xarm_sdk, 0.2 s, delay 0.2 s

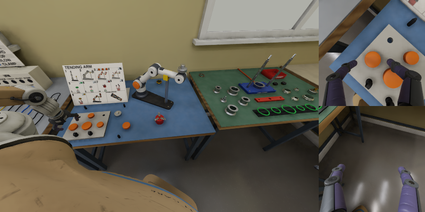R 443 -539 122, 49 -43 -76, -64 -77 2, 126, tips 0 -74 146, 0 74 147. L 152 706 49, 7 34 -94, 98 -19 0, 72, tips 0 45 146, 0 -44 146. Base. Head 28 47. Camera 90 38 610, 60 32 -73, 47 -88 0
right.set_servo_cartesian([443.0, -539.4, 122.0, 178.7, -40.8, -39.1])
right.set_gripper_position(850)
right.move_thumb(0.0, -74.5, 146.1)
right.move_index(0.0, 73.8, 146.7)
left.set_servo_cartesian([151.8, 706.2, 49.2, 179.9, -20.0, 79.1])
left.set_gripper_position(488)
left.move_thumb(0.0, 44.9, 145.7)
left.move_index(0.0, -44.1, 146.4)
base.move(0.0, 0.0, 0.0)
head.move(28.0, 46.9)

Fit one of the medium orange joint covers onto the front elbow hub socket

right.set_servo_cartesian([443.3, -539.1, 122.0, 178.8, -40.7, -39.2])
right.move_thumb(0.0, -74.4, 146.1)
right.move_index(0.0, 73.6, 146.8)
left.set_servo_cartesian([153.2, 710.5, 21.3, 180.1, -19.9, 79.1])
left.set_gripper_position(424)
left.move_thumb(0.0, 40.9, 146.2)
left.move_index(0.0, -40.4, 146.5)
base.move(0.1, 0.1, 0.0)
head.move(27.9, 47.0)
